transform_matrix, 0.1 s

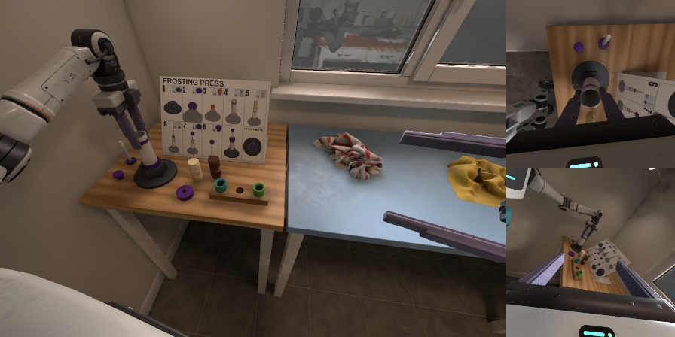R 417 -119 293, 20 97 -15, 90 -12 43, 128. L 501 538 150, 0 0 -100, 95 33 0, 45. Base. Camera 148 28 498, 69 25 -68, 34 -94 0
right matrix: -0.399 0.895 0.197 0.417 0.218 -0.116 0.969 -0.119 0.891 0.430 -0.149 0.293; gripper: 0.128
left matrix: -0.326 0.945 -0.002 0.501 0.945 0.326 0.000 0.538 0.000 -0.002 -1.000 0.150; gripper: 0.045
base: 0.000 0.000 0.000

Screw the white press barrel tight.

left matrix: 0.095 0.995 -0.002 0.501 0.995 -0.095 0.000 0.538 0.000 -0.002 -1.000 0.150; gripper: 0.038
